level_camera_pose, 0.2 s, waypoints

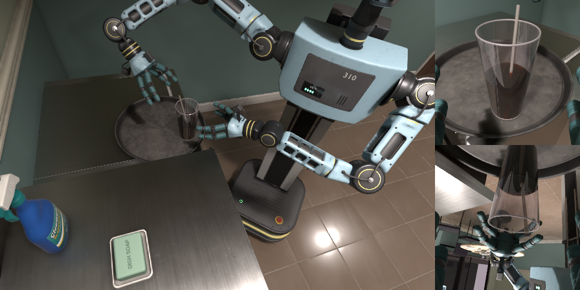R -131 581 670, 62 72 -31, 32 13 94, 112, tips 18 -66 131, 19 66 131, -19 66 131, -19 -66 131. L 35 647 606, -88 24 41, 42 0 91, 112, tips 19 67 131, 19 -66 131, -19 -66 131, -19 66 131. Camera 785, 8 79 61, 100 -10 0
R467645417562572469532513594112t500500500i500500500m500500500r500500500 L509662402412524541542500591112t500500500i500500500m500500500r500500500

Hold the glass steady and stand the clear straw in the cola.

R461649418547585475526514596112i500499500 L520653396413537533536500593112
